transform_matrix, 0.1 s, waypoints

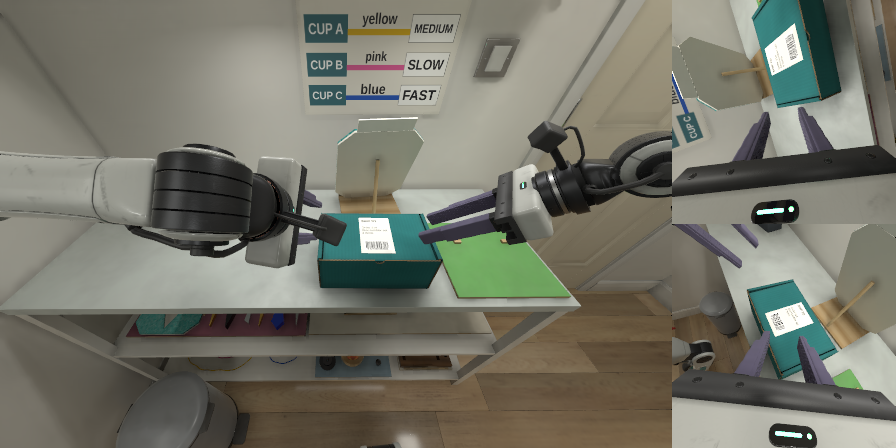R 450 -213 201, 40 58 -71, 82 -57 1, 50. L 469 14 217, 67 -26 -70, -68 18 -71, 50. Base. Head -4 43. Camera 153 -6 499, 73 -6 -68, -8 -100 0
right matrix: 0.397 0.824 0.405 0.450 0.584 -0.567 0.581 -0.213 0.708 0.006 -0.706 0.201; gripper: 0.050
left matrix: -0.310 -0.679 0.665 0.469 -0.949 0.182 -0.256 0.014 0.053 -0.711 -0.701 0.217; gripper: 0.050
base: 0.000 0.000 0.000
head: -0.076 0.749

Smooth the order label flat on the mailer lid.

right matrix: 0.445 0.773 0.453 0.434 0.547 -0.635 0.545 -0.259 0.709 0.006 -0.705 0.223
left matrix: -0.296 -0.682 0.669 0.470 -0.954 0.176 -0.243 0.032 0.048 -0.710 -0.702 0.229
head: -0.079 0.748
